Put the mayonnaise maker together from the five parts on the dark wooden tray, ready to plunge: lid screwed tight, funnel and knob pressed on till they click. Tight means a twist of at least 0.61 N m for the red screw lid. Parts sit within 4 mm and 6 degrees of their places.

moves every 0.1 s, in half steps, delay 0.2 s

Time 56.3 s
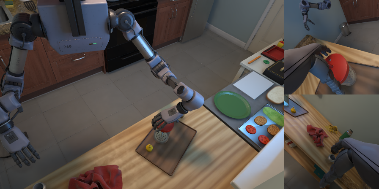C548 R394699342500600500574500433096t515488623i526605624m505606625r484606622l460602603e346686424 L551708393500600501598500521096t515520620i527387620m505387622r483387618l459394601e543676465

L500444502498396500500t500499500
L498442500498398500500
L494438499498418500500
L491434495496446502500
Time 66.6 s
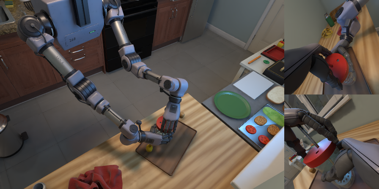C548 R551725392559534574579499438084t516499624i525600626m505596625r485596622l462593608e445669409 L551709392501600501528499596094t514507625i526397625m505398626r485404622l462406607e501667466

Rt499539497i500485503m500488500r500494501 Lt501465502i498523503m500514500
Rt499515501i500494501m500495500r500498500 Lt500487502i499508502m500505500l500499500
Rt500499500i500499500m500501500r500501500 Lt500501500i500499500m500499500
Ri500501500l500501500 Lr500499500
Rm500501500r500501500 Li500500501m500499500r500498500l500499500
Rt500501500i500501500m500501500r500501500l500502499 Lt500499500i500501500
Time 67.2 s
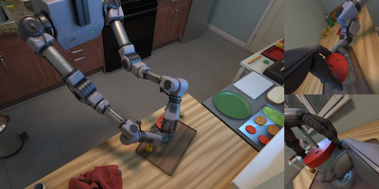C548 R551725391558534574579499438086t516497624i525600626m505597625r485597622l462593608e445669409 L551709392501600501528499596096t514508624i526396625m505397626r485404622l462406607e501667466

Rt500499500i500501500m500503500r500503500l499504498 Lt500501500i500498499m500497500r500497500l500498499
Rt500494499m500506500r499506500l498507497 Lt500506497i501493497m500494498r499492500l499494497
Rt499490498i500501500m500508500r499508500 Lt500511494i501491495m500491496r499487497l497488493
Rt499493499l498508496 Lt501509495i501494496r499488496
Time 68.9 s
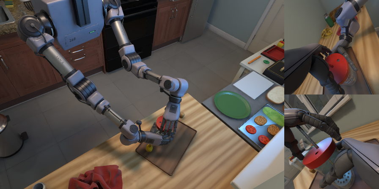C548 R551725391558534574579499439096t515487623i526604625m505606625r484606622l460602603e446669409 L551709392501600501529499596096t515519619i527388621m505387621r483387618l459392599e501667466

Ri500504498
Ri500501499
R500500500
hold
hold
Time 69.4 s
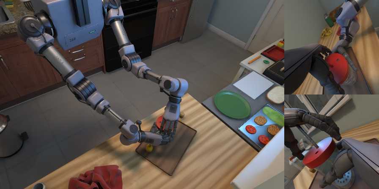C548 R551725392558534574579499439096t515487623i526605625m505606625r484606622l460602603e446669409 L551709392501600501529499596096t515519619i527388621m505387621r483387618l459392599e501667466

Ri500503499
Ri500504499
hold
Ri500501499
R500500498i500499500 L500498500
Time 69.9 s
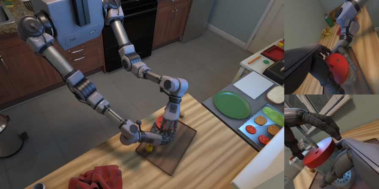C548 R551725392558534574579499439096t515487623i526606624m505606625r484606622l460602603e446669409 L551709392501600501529499596096t515519619i527388621m505387621r483387618l459392599e501667466

R490500487500498500500 L500484500
R478500473 L500466500498500502500
R461498451 L494442503483498512500
R452498438496498502500 L481432510467494524500
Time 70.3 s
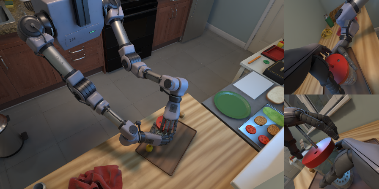C548 R550725390557534575579499439096t515487623i526606624m505606625r484606622l460602603e445669408 L551707393500600501529499596096t515519619i527388621m505387621r483387618l459392599e501667466

R441498433477486509500 L458436521444490537500
R434494438456474518500 L437450526429488547500
R431490448438466522500 L425464530420488553500
R433492464430464521500 L425476530422490550500
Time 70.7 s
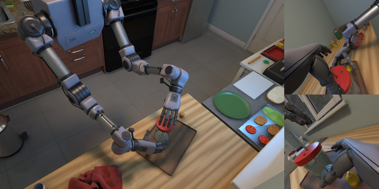C548 R539725377551544574583496445096t515487623i526605624m505606625r484606622l460602603e440671404 L545694393483594472522532592096t515520619i527388621m505387621r483387618l459392599e501673474

R453492480439470514500 L447486523437490540500
R474496489457478510500 L472494514453492528500
R492498497476488505500 L489498506472496516500
L498500500489498507500
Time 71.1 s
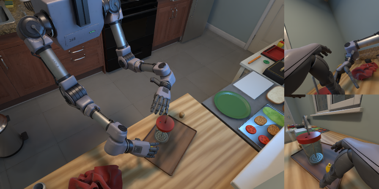C548 R526725370529578555594488468096t515487623i526605624m505606625r484606622l460602603e434676406 L531688397462561431499575566096t515520619i527388621m505387621r483387618l459392599e493689497

hold
hold
hold
hold
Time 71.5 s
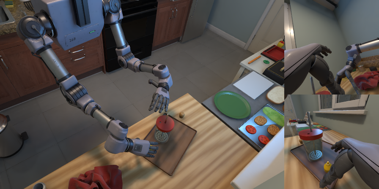C548 R525725369526582551595488472096t515487623i526605624m505606625r484606622l460602603e435677408 L531687397461553425495580560096t515520619i527388621m505387621r483387618l459392599e492690501

hold
Lt500498501i500502501m500501501r501507502
Lt500496502i500504502m500503502r503535501l504518507
Lt500494503i499506503m500505503r505565478l511552502
Lt500494503m500506503r505561452l514568474
Lr502534454l509548454
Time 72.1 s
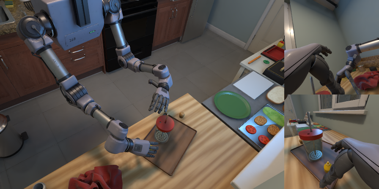C548 R526725369526582551595488472096t515487623i526605624m505606625r484606622l460602603e435677408 L531687397460553425495580560096t515517621i526390622m505388623r485411620l461403605e492690501

Lr500509474l503518461
Ll500501485
Lr500500494l500500495
Ll500499497
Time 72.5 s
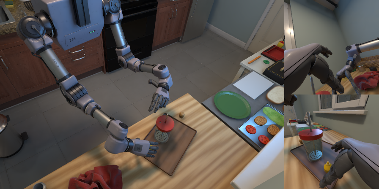C548 R526725369526582551595488472096t515487623i526605624m505606625r484606622l460602603e435677408 L531687397460553425495580560096t515512623i526394624m505393625r489460571l473463563e492690501

Rr501494501l500499501
Rr503467498l504482506
Rr505439474l510452499
Rr504446453l512439473
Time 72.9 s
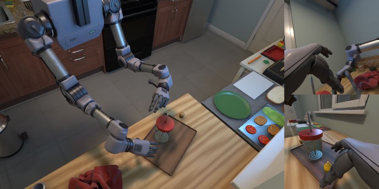C548 R526725369526582551595488472096t515487623i526605624m505606625r484602622l461601604e435677408 L531687397460553425495580560096t515512623i526394624m505394625r489460566l473462559e492690501

Rr502471451l508458456
Rr500493470l502485460
hold
Rr500500496l500500493
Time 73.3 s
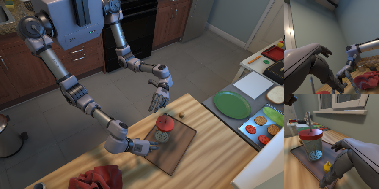C548 R526725369526582551595488472096t515487623i526605624m505606625r489540573l473537572e435677408 L531687397460553425495580560096t515512623i526394624m505394625r489460566l473462559e492690501

R502498502492494503500t500503501i499492501m500496500l500500497
R509496505479484509500t500507501i499489501m500493500
R520496512460472515500t500510501i499488501m500490500
R533498522436460520500t500510500i499490500m500489500
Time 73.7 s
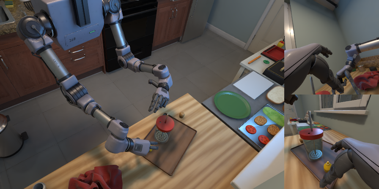C548 R526725369523585548596488475096t515489623i525600625m505604625r489540566l473538560e435677408 L530687397460553425495580560096t515512623i526394624m505394625r489460566l473462559e492690501

R538500525428456521500t500510500i499489500m500489500 L500500502
R529504522440462516500t500510500i499489500m500489500
R514506512461476509500t500511500i499495500m500489500
R502506504480488503500t500506500i500496500m500495500
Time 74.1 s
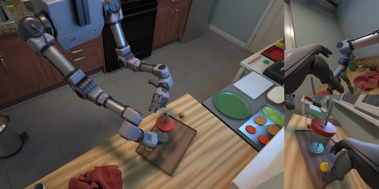C548 R531725372503599513600497505071t515502624i524586625m505590625r489540566l473538559e446672415 L531687397461554425495580560096t515512623i526394624m505394625r489460566l473462559e492690501

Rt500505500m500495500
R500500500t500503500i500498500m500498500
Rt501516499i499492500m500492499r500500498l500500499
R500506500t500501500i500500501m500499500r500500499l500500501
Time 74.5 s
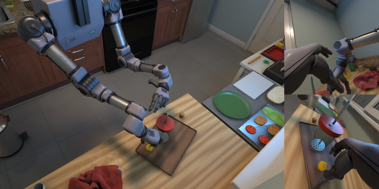C548 R532726372500600500599500513056t515511624i524581625m505582625r489540566l473538559e448671419 L530687397460553425495580560096t515512623i526394624m505394625r489460566l473462559e492690501

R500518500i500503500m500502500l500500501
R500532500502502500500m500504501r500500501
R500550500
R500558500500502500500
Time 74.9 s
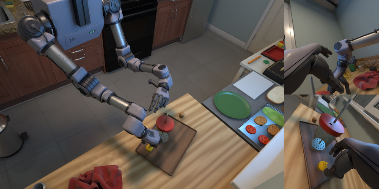C548 R532728372500600500599500513051t515514624i523580626m505580625r489540565l473538560e448670419 L530687397460553425495580560096t515512623i526394624m505394625r489460566l473462559e492690501

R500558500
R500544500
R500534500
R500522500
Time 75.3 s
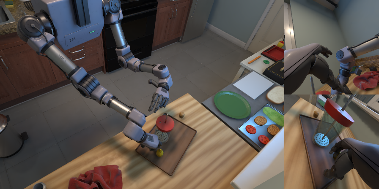C548 R532738373500600500599500512054t515512624i524581625m505582626r489540566l473538560e449669416 L530687397460553425495580560096t515512623i526394624m505394625r489460566l473462559e492690501

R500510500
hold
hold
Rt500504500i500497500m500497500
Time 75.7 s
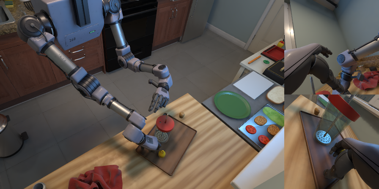C548 R532743373500600500599500512054t515512624i524581625m505582626r489540566l473538560e450667414 L530687397460553425495580560096t515512623i526394624m505394625r489460566l473462559e492690501

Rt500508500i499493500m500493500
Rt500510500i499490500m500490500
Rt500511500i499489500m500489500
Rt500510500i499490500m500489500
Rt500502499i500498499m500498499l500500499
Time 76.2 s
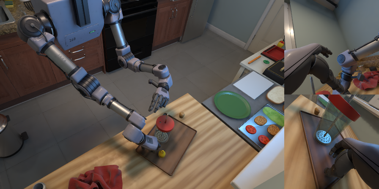C548 R532744373500600500599500512041t515519624i523575625m505575626r489540566l473538560e450667414 L530687397460553425495580560096t515512623i526394624m505394625r489460566l473462559e492690501

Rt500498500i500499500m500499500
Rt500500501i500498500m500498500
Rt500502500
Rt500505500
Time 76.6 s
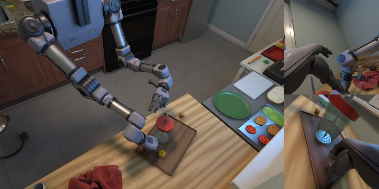C548 R532744373500600500599500512028t515525624i522568625m505568625r489540566l473538559e450667414 L530687397460553425495580560096t515512623i526394624m505394625r489460566l473462559e492690501

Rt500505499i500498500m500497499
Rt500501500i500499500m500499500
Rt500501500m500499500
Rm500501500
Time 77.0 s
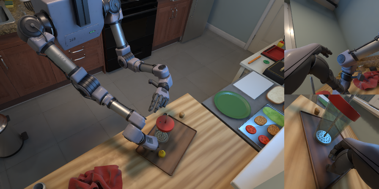C548 R532744373500600500599500512019t515530624i522564625m505563625r489540566l473538559e450667414 L530687397460553425495580560096t515512623i526394624m505394625r489460566l473462559e492690501

Rm500501500
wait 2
R500486500t500496500i500504500m500504500
R500470500t500493500i501507500m500507500
R500448500t500490500i501510500m500510500
R499432496500502500500t500489500i501511500m500510500
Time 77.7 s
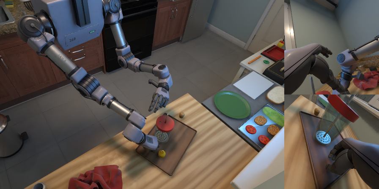C548 R532742373500600500599500512023t515528624i522566625m505566625r489540566l473538559e449668415 L530687397460553425495580560096t515512623i526394624m505394625r489460566l473462559e492690501

R498422484500508500500t500490500i501509500m500509500
R494424467500518502500m500506500
R489436443500526502500
R487452427500530502500i500501500
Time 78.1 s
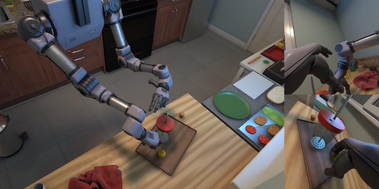C548 R531728371500600500600500508048t515515624i523579625m505578625r489540566l473538559e448671418 L530687397460554425495580560096t515512623i526394624m505394625r489460566l473462559e492690501

R488468437500526500500
R493482461500518500500
R498494484500510500500
hold
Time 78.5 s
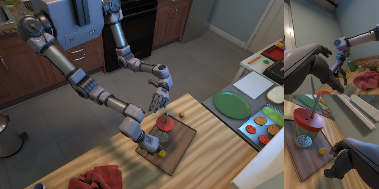C548 R529719358500600500599500489052t515513624i523580625m505580625r489540566l473538559e447670414 L530687397460553425495580560096t515512623i526394624m505394625r489460566l473462559e492690501

hold
hold
B500499501
B502495511
B505488528
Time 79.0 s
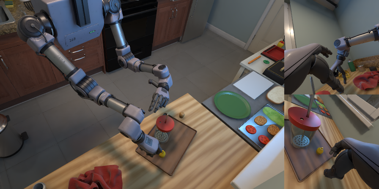C548 R529718357499600500599501486052t515513624i523580625m505580625r489540566l473538559e447669413 L530687397460553425495580560096t515512623i526394624m505394625r489460566l473462559e492690501

R500500498 B508480546
B509475556
B510474559
B509477553
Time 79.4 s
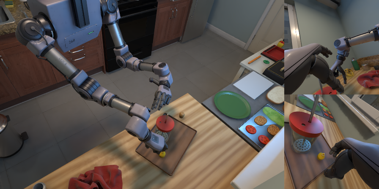C548 R536718360499600500600501493052t515513624i523580625m505580625r489540566l473538559e451669411 L535687401466554423491580560096t515512623i526394624m505394625r489460566l473462559e489690502

B507484538
B503492518
hold
hold
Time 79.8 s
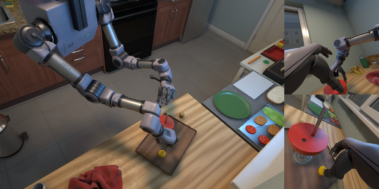C548 R551718370499600500600501509052t515513624i523580625m505580625r489540566l473538559e458669407 L543687410478553418481580557096t515512623i526394624m505394625r489460566l473462559e482690502

hold
hold
hold
hold
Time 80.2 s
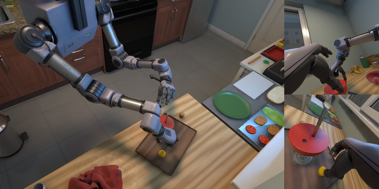C548 R551718370499600500600501509052t515513624i523580625m505580625r489540566l473538559e459669407 L543687410478553418481580557096t515512623i526394624m505394625r489460566l473462559e482690502

R496514488500506500500
R495528476500510500500
R492538473500512500500
R495536478500510498500
R496524488500506498500
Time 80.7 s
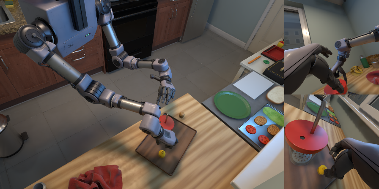C548 R550721367499600500600501505052t515513624i523580625m505580625r489540566l473538559e458669406 L543687410478553418481580557096t515512623i526394624m505394625r489460566l473462559e482690502

hold
hold
hold
R500512500
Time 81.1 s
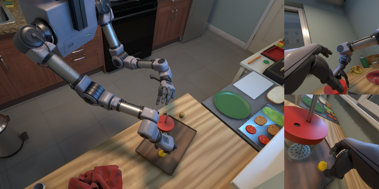C548 R549726365500600500600500500052t515513624i523580625m505580625r489540566l473538559e457670404 L543687410478553418481580557096t515512623i526394624m505394625r489460566l473462559e482690502

R500528500
R502544500
R502554500498502500500
R502556500
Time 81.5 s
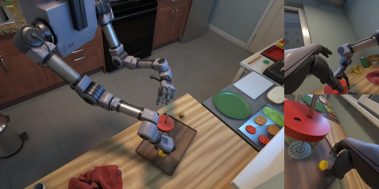C548 R549730364500600500600500500052t515513624i523580625m505580625r489540566l473538559e457670404 L543687410478553418481580557096t515512623i526394624m505394625r489460566l473462559e482690502

R500552500
R500540500
R500526500500500500500
R500514500
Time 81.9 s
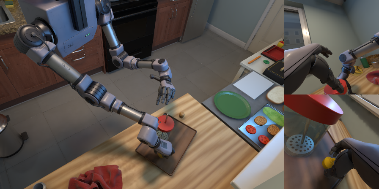C548 R550741364500600500600500500052t515513624i523580625m505580625r489540566l473538559e460666401 L543687410478553418481580557096t515512623i526394624m505394625r489460566l473462559e482690502

hold
hold
Rt500502500i500498500m500498500
Rt500506500i500495500m500495500
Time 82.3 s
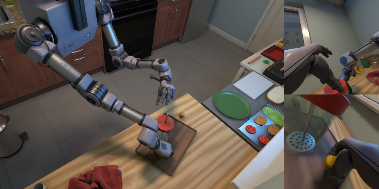C548 R550744365500600500600500500052t515513624i523580625m505580625r489540566l473538559e462664400 L543687409478553418481580557096t515512623i526394624m505394625r489460566l473462559e482690502

Rt500509500i499492500m500492500
Rt500511500i499490500m500490500
Rt500511500i499489500m500489500
Rt500501500i500499500m500499500
Rt501506498i500498499m500499499r500500498l500500499
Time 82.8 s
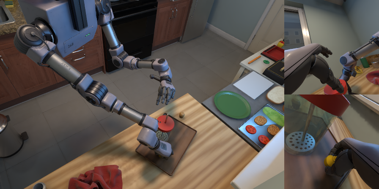C548 R550744364500600500600500500033t515523624i523571625m505571625r489540566l473538559e462664400 L543687410478553418481580557096t515512623i526394624m505394625r489460566l473462559e482690502

Rt501513497i500496499m500497498r500500497l500500497
Rt501513497i500495499
Rt501513497i499492498m500493498r500500497l500500498
Rt501511498r500500497l500500498
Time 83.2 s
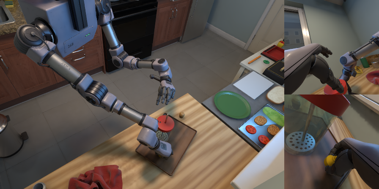C548 R550744365500600500600500500032t515524624i523571625m505571625r489540564l473538557e462664400 L543687410478553418481580557096t515512623i526394624m505394625r489460566l473462559e482690502

Rt501508499i499493499m500495499l500500498
Rt501509498r500500497l500500498
R500496500i500495499l500501498 L498500502t500498500i499506501m500502500
R500484500r500501497l500501498 L491498511495500505500t500495501i499510501m500505500
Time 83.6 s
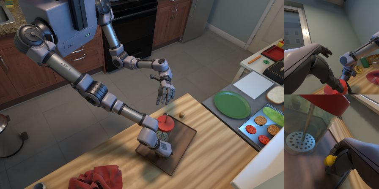C548 R550744365500600500600500500031t515523624i523570625m505570625r489540561l473538555e462664400 L543687410478553418481580557096t515512623i526394624m505394625r489460566l473462559e482690502

R498468500502500502500 L479496525489498507500t499492501i499511501m500509500
R492450499513504504500 L458492548483496512500t499491501i499510500m500510500
R482434498526512511500r500501498l500501499 L438488568478496515500t500490500i499510500m500511500
R456428500543520519500 L427488572476496517500t500490500i499511500m500511500
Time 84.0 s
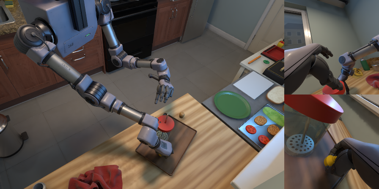C548 R550739365499600501600501499031t515524624i523570625m505570625r488541557l473539552e460666401 L540686413477549416478582553087t515505624i525405625m505401625r489460566l473462559e480691505

R430426507557524523500t501512498i499493499m500495499r500501499l500501499 L429490562476496517500t500489500i499506500m500511500
R413424515569526521500t501513497m500494498r500501500l500501499 L442496532480496515500t500494500i500505500m500505500
R409424528575528521500t502514497i499492498 L462502505483498510500t500495500m500505500
R415426541577528518500m500493498 L483502492491500505500t500496500m500504500
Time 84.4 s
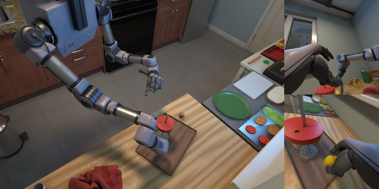C548 R539724367490594534598515488031t515524624i523570625m505570625r488542556l472540551e455670398 L526683426475532408467586539062t515493624i524416625m505414625r489460566l473462559e467695523

R423428556578528514500 Lt500490500i500505500m500505500r500500499
R435432575582530510500t501514497m500494498 Lt500499500i500501500m500501500r500499500
R450436585583530505500 Lt500501500i500499500r500500501
R466436597585530499500 Lt500503500r500500501
